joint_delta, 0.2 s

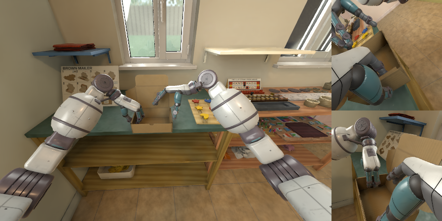R joints 88 29 -31 96 84 -76 1, 785 -28 125, -18 46 -87, 64 72 25, 116, tips 22 -10 153, 30 126 155, 6 126 154. L joints 88 29 -29 89 80 -98 -51, 797 148 36, 6 -1 -100, 0 100 -1, 4, tips 22 -47 152, 30 -71 153, 5 -72 152. Torso joints 274. Base. Head -3 33. Camera 267 -5 444, 84 -4 -54, -5 -100 0

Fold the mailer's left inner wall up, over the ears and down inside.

R460494529508506540607501t499500500i500500500m500500500 L497500498497497503496496t499488496i499508497m501507497 B500500500 E500501
